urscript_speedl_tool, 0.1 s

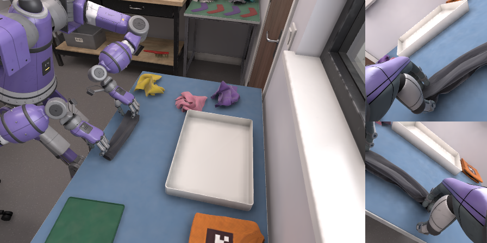R -318 733 602, -2 100 0, 97 2 -24, 36, tips 15 21 125, 21 72 126, 4 72 125, -13 73 122. L -231 729 797, 7 100 -1, -97 7 24, 36, tips 15 -22 125, 21 -72 126, 4 -72 126, -13 -73 122. Base. Camera 762, 2 69 72, 100 -3 0

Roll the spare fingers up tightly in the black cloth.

speedl(in_tool([0.000, 0.000, 0.000, 0.00, 0.00, 0.00]), a=5) # right
rq_move(159) # right
set_thumb([0.000, 0.000, 0.000]) # right
set_index([0.000, 0.000, 0.000]) # right
set_middle([0.000, 0.000, 0.000]) # right
set_ring([0.000, 0.000, 0.000]) # right
speedl(in_tool([0.017, 0.000, 0.005, -0.11, -0.01, 0.01]), a=5) # left
rq_move(160) # left
set_thumb([0.000, 0.000, 0.000]) # left
set_index([0.000, 0.000, 0.000]) # left
set_middle([0.000, 0.000, 0.000]) # left
set_ring([0.000, 0.000, 0.000]) # left
set_base([0.000, 0.000, 0.00])
